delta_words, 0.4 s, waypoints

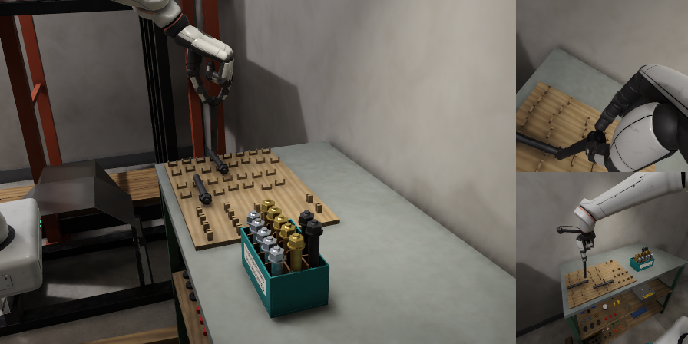R -125 308 1224, -1 100 6, 98 0 22, 7, tips 23 47 176, 23 87 178, 10 64 89, -15 61 79, -31 60 72. Base. Camera 553, -1 40 92, 100 3 0

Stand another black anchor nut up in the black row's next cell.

R right 73 up 15 near 125 tipnear 7 cw 10 close 7t501513496i502489497m500500500r500500500l501500500 B500500500
